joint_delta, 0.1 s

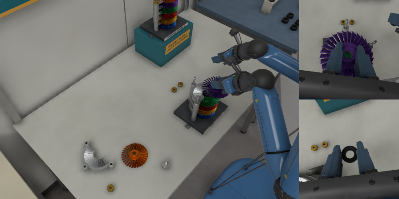R joints -22 -9 119 -22 -70 -150, 503 -131 188, 70 -10 -71, -15 -99 0, 31. L joints -37 -21 140 -16 -76 -160, 393 53 250, 68 -18 -70, -26 -97 0, 27. Torso joints 775. Base. Camera 116 724 1004, 43 -45 -78, -73 -69 -1

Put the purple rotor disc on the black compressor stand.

R500500500500500500490 L513543468509492486473 B500500500
